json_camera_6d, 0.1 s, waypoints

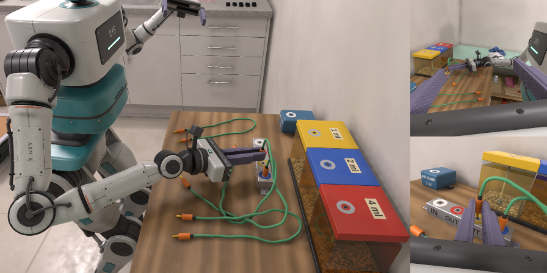R 147 48 861, 91 -7 40, 38 54 -76, 12. L -72 -423 1107, 10 63 -77, -96 -14 -24, 128. Base. Camera 603, 1 -82 -58
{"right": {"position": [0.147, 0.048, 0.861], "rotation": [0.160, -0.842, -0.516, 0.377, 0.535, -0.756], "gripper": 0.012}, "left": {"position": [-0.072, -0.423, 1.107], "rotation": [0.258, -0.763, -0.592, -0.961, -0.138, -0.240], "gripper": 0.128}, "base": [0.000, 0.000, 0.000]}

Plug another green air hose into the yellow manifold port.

{"right": {"position": [0.153, 0.066, 0.869], "rotation": [0.108, -0.831, -0.547, 0.368, 0.544, -0.754], "gripper": 0.000}, "left": {"position": [-0.070, -0.423, 1.107], "rotation": [0.259, -0.762, -0.593, -0.960, -0.139, -0.242], "gripper": 0.128}, "base": [0.000, 0.000, 0.000]}
